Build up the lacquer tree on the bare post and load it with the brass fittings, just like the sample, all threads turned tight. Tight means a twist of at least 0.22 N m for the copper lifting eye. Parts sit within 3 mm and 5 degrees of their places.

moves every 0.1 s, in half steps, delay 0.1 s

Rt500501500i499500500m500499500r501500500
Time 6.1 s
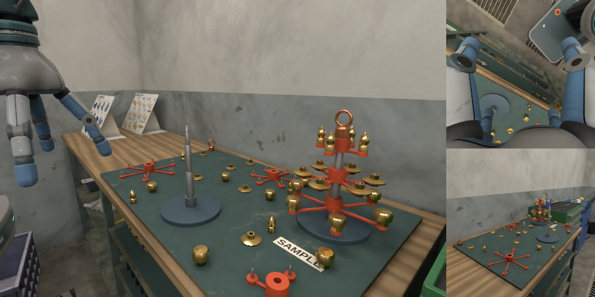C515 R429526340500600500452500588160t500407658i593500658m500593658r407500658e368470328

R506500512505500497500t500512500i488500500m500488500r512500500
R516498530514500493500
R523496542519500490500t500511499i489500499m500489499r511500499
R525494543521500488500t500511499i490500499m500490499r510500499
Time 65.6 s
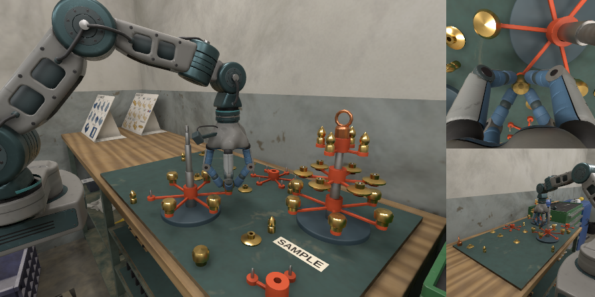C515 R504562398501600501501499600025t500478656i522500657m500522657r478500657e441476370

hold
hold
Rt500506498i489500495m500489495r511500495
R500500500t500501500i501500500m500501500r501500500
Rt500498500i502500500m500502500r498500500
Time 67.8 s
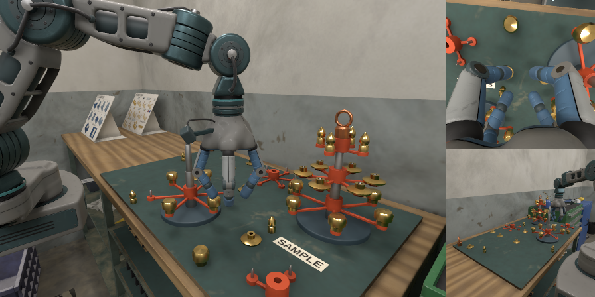C515 R502555360500600500502500600047t500467658i532500658m500533658r468500658e432473353

R442536421e452492466
R448542439e465498473
R462544458
R480538479
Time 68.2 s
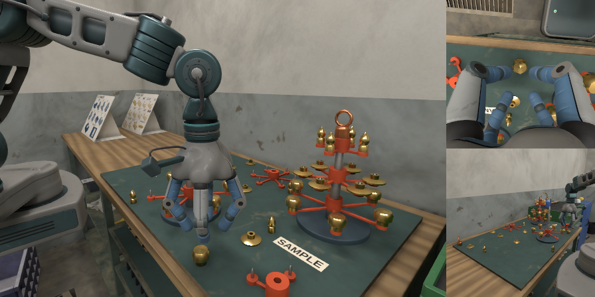C515 R492563347500600500502500600047t500467658i532500658m500533658r468500658e425472348

R496524493
R500510500
hold
hold
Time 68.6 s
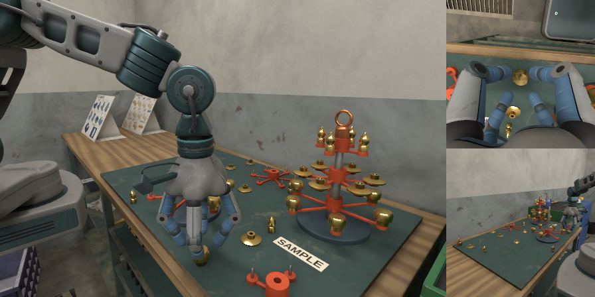C515 R490567345500600500502500600047t500467658i532500658m500533658r468500658e424473347

R500506500
R500512500
R500518500
R500524500t500506500i494500500m500495500r505500500
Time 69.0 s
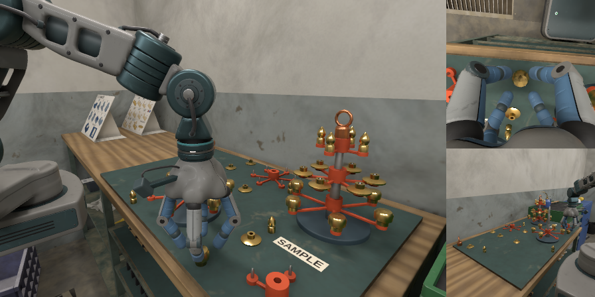C515 R490570346500600500502500600047t500467658i532500658m500533658r468500658e425474347

R500524500
R500520500t500506500i494500500m500495500r505500500
R500512500t500506500i494500500m500495500r505500500
R500508500t500506500i494500500m500495500r505500500
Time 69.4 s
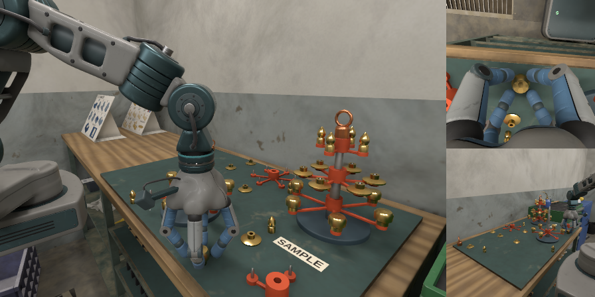C515 R490574345500600500502500600035t500474658i526500658m500528658r473500658e426475347

Rt500506500i494500500m500495500r505500500
Rt500501499i498500499m500499499r501500499
Rt500506497i491500496m500491496r509500496
Rt500511494i483500491m500483492r518500491
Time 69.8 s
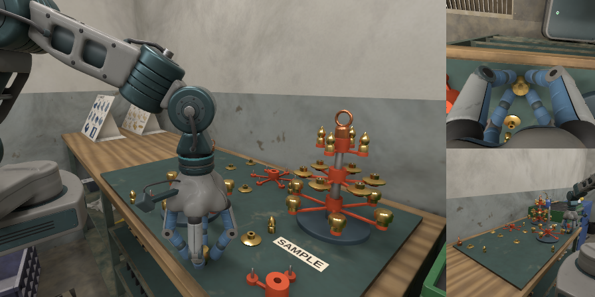C515 R490574345500600500502500600029t500478657i523500658m500525657r475500658e427475346

Rt500514493i478500488m500478489r523500488
Rr522500489
hold
hold
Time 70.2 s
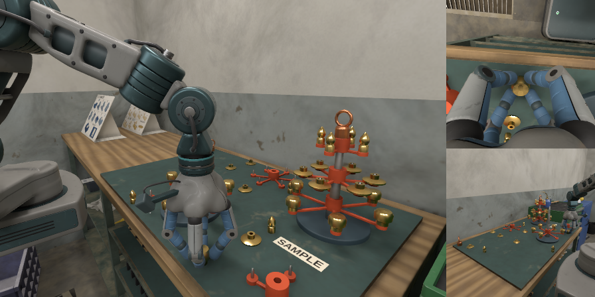C515 R490574345500600500502500600026t500479656i521500657m500524657r477500657e427475346

hold
R500486502
R497472503
R490452508
R479434518
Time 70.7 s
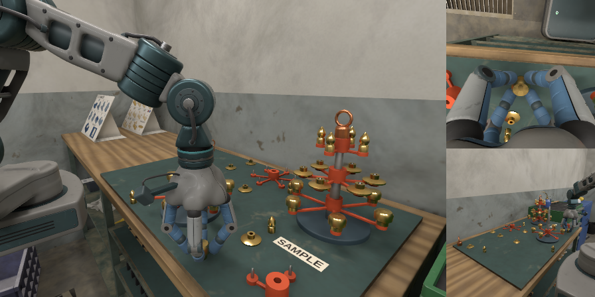C515 R490569346500600500502500600026t500479656i521500657m500524657r477500657e424473347

R463428537500500498500
R445434553502502499500
R436442565502502499500
R432452573
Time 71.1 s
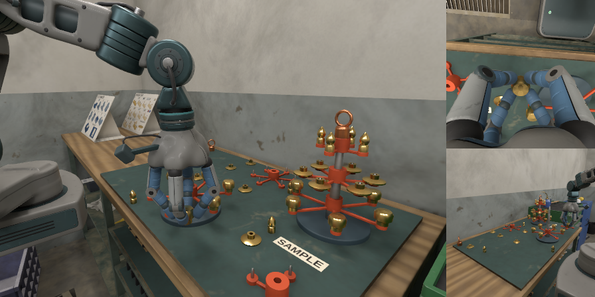C515 R481556355502600501503499600026t500479656i521500657m500524657r477500657e414467349

R434468581502500500500e437488514
R435482586e450492513
R437498588
R441512589499498504500
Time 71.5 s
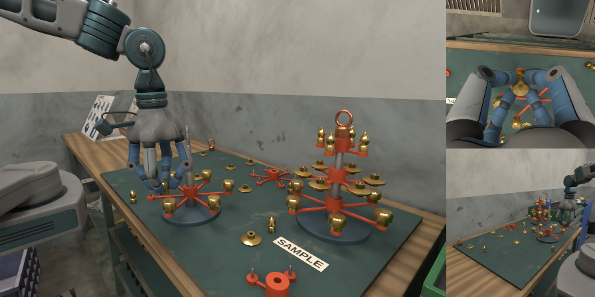C515 R465550374503600501503499600026t500479656i521500657m500524657r477500657e398462352

R447522580
R456524566499498504500
R469520546t500511494i480501489m499479489r521501489
R484514527
